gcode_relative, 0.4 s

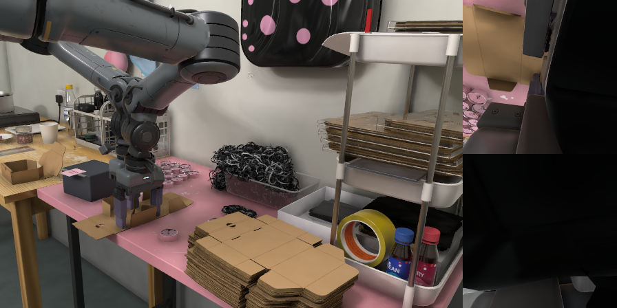R 426 -40 16, 0 9 -100, 100 -2 0, 88. L 463 41 13, -1 0 -100, -100 1 1, 6. Base. Camera -92 -762 415, 74 62 -27, 65 -76 3

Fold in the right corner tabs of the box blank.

T1 G91 G1 X-0.9 Y-44.5 Z19.2 A-4.5 B0.1 C0.0 S87.9
T2 G91 G1 X0.0 Y0.0 Z0.0 A0.0 B0.0 C0.0 S6.0
